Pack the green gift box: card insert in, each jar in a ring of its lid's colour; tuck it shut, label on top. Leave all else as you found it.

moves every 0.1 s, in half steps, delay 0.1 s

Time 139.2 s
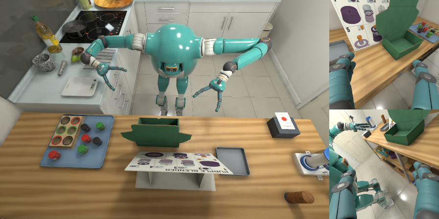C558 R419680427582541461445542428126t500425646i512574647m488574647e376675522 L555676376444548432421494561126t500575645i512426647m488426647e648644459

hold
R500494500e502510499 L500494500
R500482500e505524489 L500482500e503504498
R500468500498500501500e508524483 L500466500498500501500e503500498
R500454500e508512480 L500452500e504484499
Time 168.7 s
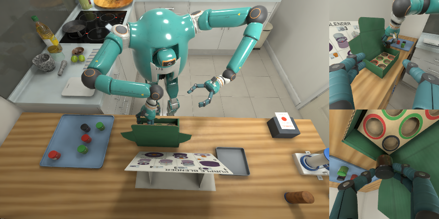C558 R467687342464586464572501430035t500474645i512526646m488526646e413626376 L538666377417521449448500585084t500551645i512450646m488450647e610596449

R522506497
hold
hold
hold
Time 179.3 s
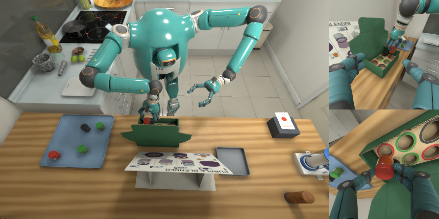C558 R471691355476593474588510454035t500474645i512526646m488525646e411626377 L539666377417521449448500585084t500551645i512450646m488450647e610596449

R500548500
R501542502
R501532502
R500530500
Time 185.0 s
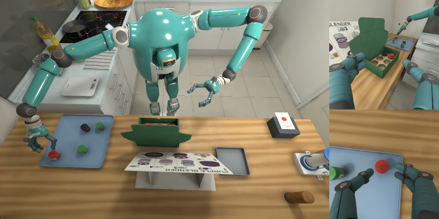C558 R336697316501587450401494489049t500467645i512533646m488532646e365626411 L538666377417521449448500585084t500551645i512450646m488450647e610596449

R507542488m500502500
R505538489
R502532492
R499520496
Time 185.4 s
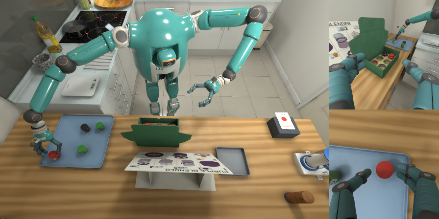C558 R338706313501587450401495489057t500462645i512536646m488536646e368633407 L538666377417521449448500585084t500551645i512450646m488450647e610596449

hold
hold
hold
Rt500508500i500492500m500492500
Rt500512500i500488500m500488500
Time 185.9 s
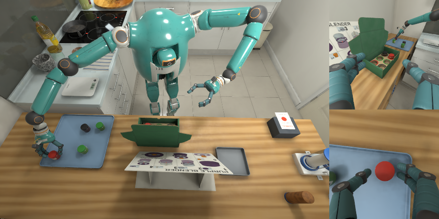C558 R338709313501587450401494489057t500462645i512536646m488536646e369635406 L538666377417521449448500585084t500551645i512450646m488450647e610596449

Rt500512500i500488500m500488500
Rt500502500i500499500m500499500
Rt500504499i500498499m500497499
Rt500510497i500493498m500493498
Rt500515496i500489497m500488497
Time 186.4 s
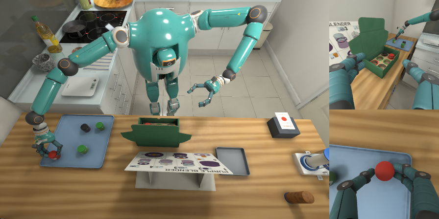C558 R338709313501587450401494489038t500472645i512527646m488527646e369635406 L538666377417521449448500585084t500551645i512450646m488450647e610596449

Rt500513496
R500486500t500514496i500488497m500487497
R500462500
R511438502499498498500
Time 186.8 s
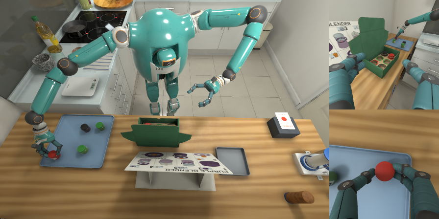C558 R338707313501587450401494489036t500474645i512526646m488526646e369634406 L538666377417521449448500585084t500551645i512450646m488450647e610596449

R531422510499496498500
R559432523500492500500
R591458535500488500500
R614480541502484499500
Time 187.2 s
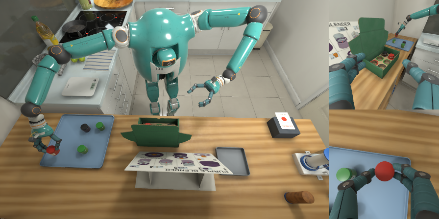C558 R347692316503586450401494485035t500474645i512526646m488526646e364621413 L538666377417521449448500585084t500551645i512450646m488450647e610596449

R620484542502484499500
R622482541499484498500
R620484542499484498500
R620484542502484499500
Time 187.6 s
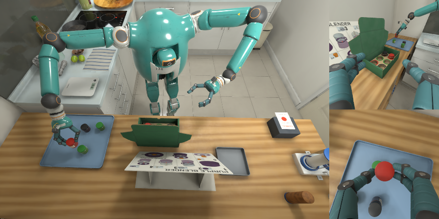C558 R373688325509586450404494473035t500474645i512526646m488526646e361610422 L538666377417521449448500585084t500551645i512450646m488450647e610596449

R619484541502484499500
R619484541502484499500
R619484541502484499500
R617484542502484499500
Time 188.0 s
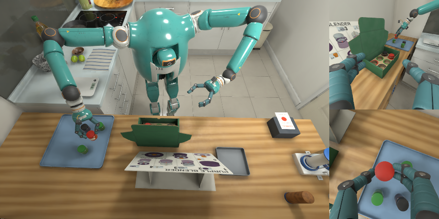C558 R399685334514586452408494462035t500474645i512526646m488526646e360606425 L538666377417521449448500585084t500551645i512450646m488450647e610596449

R617484542499484498500e510502479
R619484541499484498500
R618482539502484499500
R616484540502484499500
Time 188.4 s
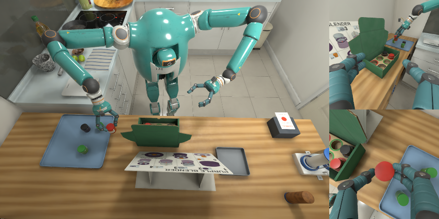C558 R426681343520586453413494451035t500474645i512526646m488526646e362607421 L538666377417521449448500585084t500551645i512450646m488450647e610596449

R617484537500484500500
R620490532500484500500
R623494521502484499500
R623504507502484499500e566546412
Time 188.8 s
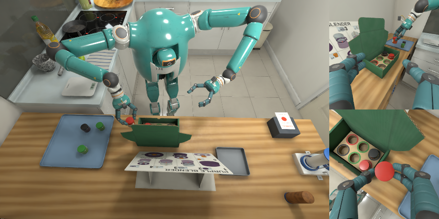C558 R452679351526586456419494441035t500474645i512526646m488526646e368614408 L538666377417521449448500585084t500551645i512450646m488450647e610596449

R621514491499484498500e582546414
R621522479499486498500e592546419
R620524470500486500500
R613528470500486500500
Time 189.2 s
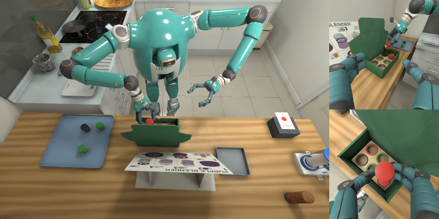C558 R478682348531586460426495433035t500474645i512526646m488526646e385624390 L538666377417521449448500585084t500551645i512450646m488450647e610596449

R601524471499488498500
R583520476499490498500
R561514483500492500500
R537508490
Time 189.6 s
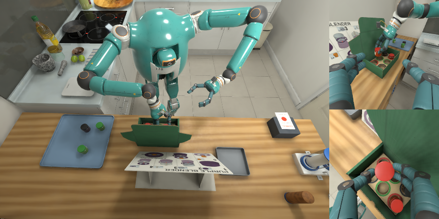C558 R499687342534586463432495427035t500474645i512526646m488526646e404632379 L539666377417521449448500585084t500551645i512450646m488450647e610596449

hold
R500500500
hold
hold
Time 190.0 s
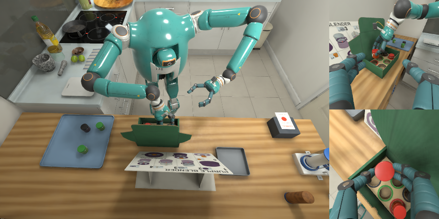C558 R502688341534587463433495426035t500474645i512526646m488526646e409634378 L538666377417521449448500585084t500551645i512450646m488450647e610596449

hold
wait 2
R502510484e506498498
R503524472
R504540478
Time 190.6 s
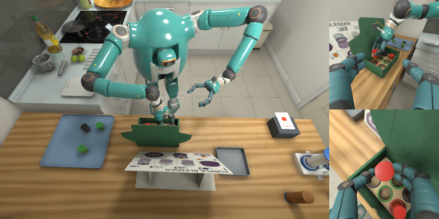C558 R502689340534586463433495426035t500474645i512526646m488526646e409634378 L538666377417521449448500585084t500551645i512450646m488450647e610596449

R502552492
R501552497
R500544500
R501536502
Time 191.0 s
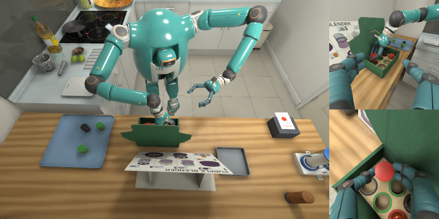C558 R503699337534587463433495426035t500474645i512526646m488526646e411639378 L538666377417521449448500585084t500551645i512450646m488450647e610596449

R498530501
R500528500
R500526500e503508501
R500516500
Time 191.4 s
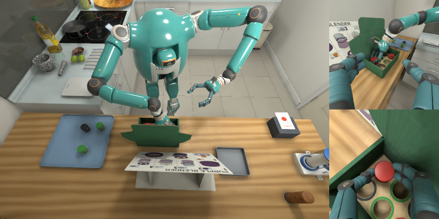C558 R503706337534587463433495426035t500474645i512526646m488526646e411644379 L538666377417521449448500585084t500551645i512450646m488450647e610596449

hold
R500500500498500501500
hold
hold
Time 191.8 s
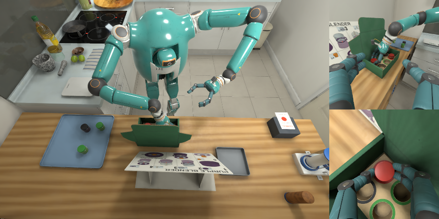C558 R503708337534586463433495426035t500474645i512526646m488526646e412644379 L538666377417521449448500585084t500551645i512450646m488450647e610596449

Rt500511497i500492499m500491498
Rt500504499i500497499m500497499
Rt500499500i500501500m500501500
Rt500498500i500502500m500502500
Rt500497500i500503500m500503500
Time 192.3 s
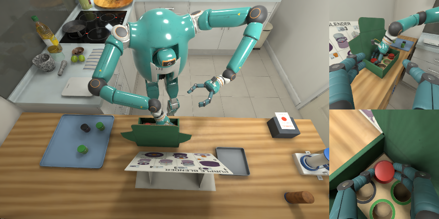C558 R503708337534586463433494426039t500472645i512528646m488528646e412644379 L538666377417521449448500585084t500551645i512450646m488450647e610596449

Rt500497500i500503500m500503500
hold
Rt500498500
R500496500m500501500
R500482500i500501500
R498462501t500499500
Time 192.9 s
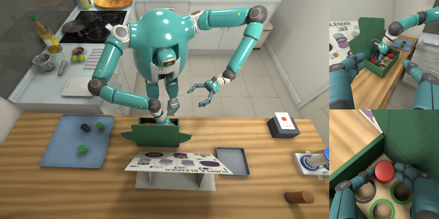C558 R503708337534586463433494426045t500468645i512531646m488531646e412644379 L538666377417521449448500585084t500551645i512450646m488450647e610596449

R494448509
R485444520502500499500
R453448531506502501500
R421458541509504503500e428456522
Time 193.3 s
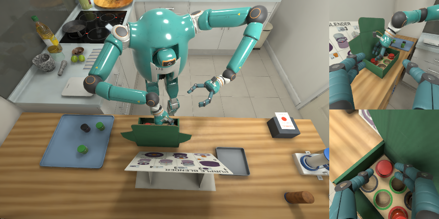C558 R500696340534586463433495426046t500468645i512531646m488531646e408639378 L539666377417521449448500585084t500551645i512450646m488450647e610596449

R399470544512506504500e414454533
R391478542515508504500e410458546
R386486538516508506500e413460553
R383490530516506506500e416458561
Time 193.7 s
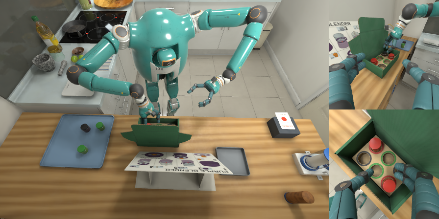C558 R478690349530590469429500429046t500468645i512531646m488531646e391630386 L538666377417521449448500585084t500551645i512450646m488450647e610596449

R381498520515506504500e422460564
R380500511515508504500e432458567
R378504505516508506500
R379504499515506504500
